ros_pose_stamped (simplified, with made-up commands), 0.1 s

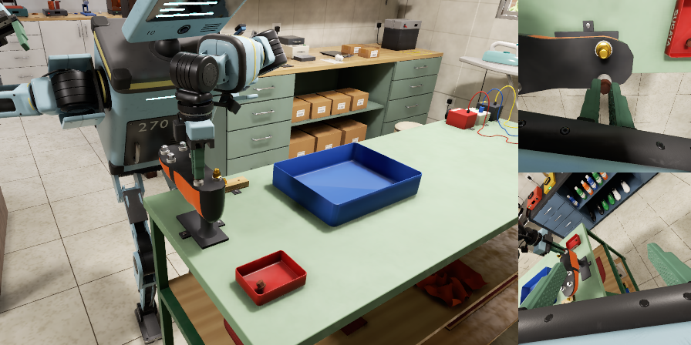R 202 -403 1181, 86 8 -51, -16 -90 -40, 110. L 541 -93 982, 1 0 -100, 98 -21 1, 13. Base. Camera 1220 -382 1354, -75 49 -45, 53 85 4
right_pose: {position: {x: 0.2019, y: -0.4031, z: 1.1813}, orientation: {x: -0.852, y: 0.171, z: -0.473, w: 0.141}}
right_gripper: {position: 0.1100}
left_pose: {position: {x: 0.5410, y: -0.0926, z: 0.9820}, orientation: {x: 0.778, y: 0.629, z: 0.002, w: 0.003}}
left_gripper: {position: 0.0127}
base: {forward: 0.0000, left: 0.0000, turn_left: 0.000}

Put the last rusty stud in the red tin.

left_pose: {position: {x: 0.5410, y: -0.0924, z: 0.9818}, orientation: {x: 0.778, y: 0.628, z: 0.002, w: 0.003}}
left_gripper: {position: 0.0000}
base: {forward: -0.0001, left: -0.0001, turn_left: 0.000}
